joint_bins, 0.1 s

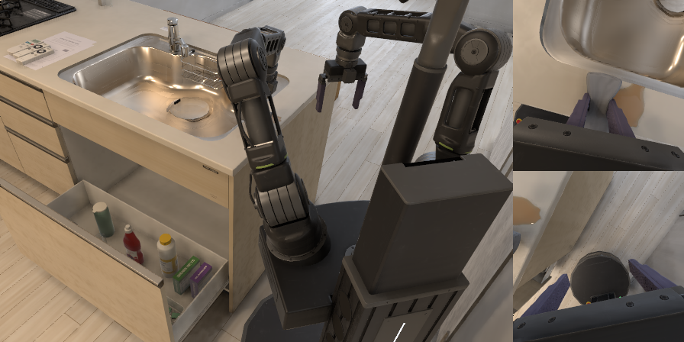R joints -52 11 -26 102 -14 78 30, 421 -81 986, 0 0 -100, 0 -100 0, 110. L joints -7 25 13 93 -34 70 81, 537 147 909, 9 11 -99, 75 -66 -1, 31. Torso joints 439. Camera -565 432 1641, 73 -20 -65, -22 -97 4

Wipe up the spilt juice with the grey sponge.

128 128 128 128 128 128 128 255 126 134 128 127 126 125 130 66 128
